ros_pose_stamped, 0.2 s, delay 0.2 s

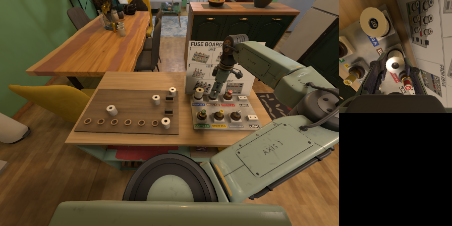R 723 -253 88, 0 0 -100, 91 -41 0, 42. Base. Head 1 53. Camera 230 1 537, 60 1 -80, 1 -100 0
pose: {position: {x: 0.7226, y: -0.2534, z: 0.0877}, orientation: {x: 0.841, y: 0.541, z: -0.003, w: 0.001}}
gripper: {position: 0.0417}
base: {forward: 0.0000, left: 0.0000, turn_left: 0.000}
head: {pan: 0.014, tilt: 0.932}

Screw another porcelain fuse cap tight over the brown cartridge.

pose: {position: {x: 0.7231, y: -0.2531, z: 0.0876}, orientation: {x: 0.913, y: 0.408, z: 0.000, w: 0.001}}
gripper: {position: 0.0358}
base: {forward: -0.0001, left: 0.0000, turn_left: 0.000}
